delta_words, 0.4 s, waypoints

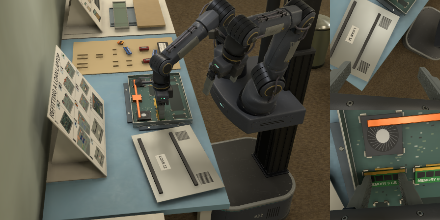R -5 1096 1437, 0 100 0, -13 0 99, 43. L 183 793 1188, -18 96 22, 78 0 63, 110. Base. Camera 1907, 1 60 80, 100 -1 0

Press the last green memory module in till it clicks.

R down 7 L right 0 tipaway 0 B500500500
